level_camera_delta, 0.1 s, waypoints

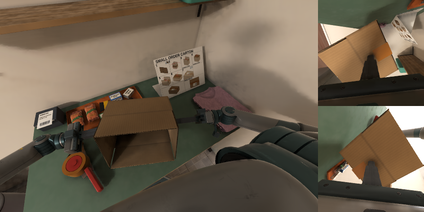R 69 492 287, -99 13 -6, -9 -88 -47, 0. L -240 495 248, 96 0 28, -28 -5 96, 0. Base. Head -22 52. Camera 1484, 0 79 62, 100 0 0

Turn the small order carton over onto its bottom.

R496507511481499487500 L505507497479485496500 B500500500 E504499
